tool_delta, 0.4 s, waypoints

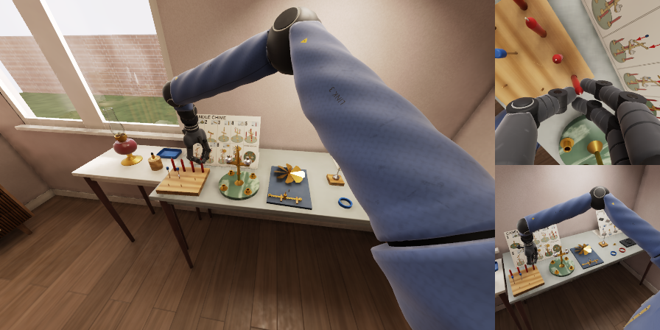R -241 465 720, 3 99 12, 67 -11 74, 0, tips 0 -12 176, 15 13 179, -15 2 175. Base. Head -7 34. Camera 1375, 0 57 82, 100 0 0

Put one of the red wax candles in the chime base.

R488514467499501500500t500510495i500487495m500499500 B500500500
